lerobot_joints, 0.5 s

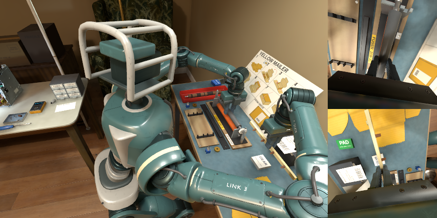R joints 122 49 -106 101 -68 95 -29, 445 -238 157, 0 -1 -100, -98 21 -1, 7. L joints 105 16 -98 82 -75 89 -37, 490 34 80, 0 1 -100, 98 -20 0, 23. Torso joints 243. Base. Camera -46 -460 679, 26 71 -66, 93 -37 -3
{"right_j1.pos": 122.4, "right_j2.pos": 49.2, "right_j3.pos": -105.9, "right_j4.pos": 100.5, "right_j5.pos": -68.4, "right_j6.pos": 95.4, "right_j7.pos": -28.8, "right_grip.pos": 6, "left_j1.pos": 104.8, "left_j2.pos": 16.0, "left_j3.pos": -98.2, "left_j4.pos": 81.9, "left_j5.pos": -75.5, "left_j6.pos": 88.5, "left_j7.pos": -37.0, "left_grip.pos": 21, "t1.pos": 242.9, "forward.pos": 0.0, "left.pos": 0.0, "turn_left.pos": 0.0}

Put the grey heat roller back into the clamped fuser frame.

{"right_j1.pos": 122.4, "right_j2.pos": 49.2, "right_j3.pos": -105.9, "right_j4.pos": 100.5, "right_j5.pos": -68.4, "right_j6.pos": 95.4, "right_j7.pos": -28.8, "right_grip.pos": 0, "left_j1.pos": 103.6, "left_j2.pos": 16.0, "left_j3.pos": -98.9, "left_j4.pos": 82.4, "left_j5.pos": -76.5, "left_j6.pos": 87.3, "left_j7.pos": -36.5, "left_grip.pos": 13, "t1.pos": 242.9, "forward.pos": 0.0, "left.pos": 0.0, "turn_left.pos": 0.0}
